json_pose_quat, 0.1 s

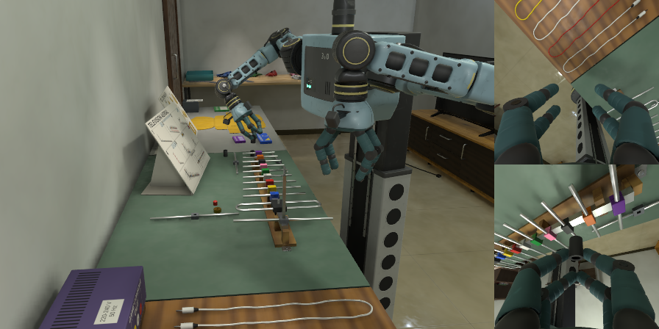R 149 -410 169, -44 45 -77, -72 -70 0, 14, tips 19 -16 130, 19 15 130, -19 6 127, -19 -6 127. L 294 408 314, -2 1 -100, 56 -83 -2, 50, tips 19 33 131, 19 -33 131, -19 -33 131, -19 33 131. Base. Camera 734 1026 579, -34 -88 -33, -93 36 -1
{"right": {"position": [0.149, -0.410, 0.169], "rotation": [0.130, -0.868, 0.366, 0.310], "gripper": 0.014, "thumb": [0.019, -0.016, 0.130], "index": [0.019, 0.015, 0.130], "middle": [-0.019, 0.006, 0.127], "ring": [-0.019, -0.006, 0.127]}, "left": {"position": [0.294, 0.408, 0.314], "rotation": [0.006, -0.956, -0.293, 0.007], "gripper": 0.050, "thumb": [0.019, 0.033, 0.131], "index": [0.019, -0.033, 0.131], "middle": [-0.019, -0.033, 0.131], "ring": [-0.019, 0.033, 0.131]}, "base": [0.000, 0.000, 0.000]}

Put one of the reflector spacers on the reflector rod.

{"right": {"position": [0.164, -0.338, 0.193], "rotation": [0.136, -0.865, 0.367, 0.315], "gripper": 0.000, "thumb": [0.019, -0.005, 0.127], "index": [0.019, -0.001, 0.123], "middle": [-0.019, -0.001, 0.124], "ring": [-0.019, 0.001, 0.124]}, "left": {"rotation": [0.006, -0.956, -0.294, 0.007], "thumb": [0.019, 0.034, 0.131], "middle": [-0.019, -0.032, 0.131], "ring": [-0.019, 0.032, 0.131]}}
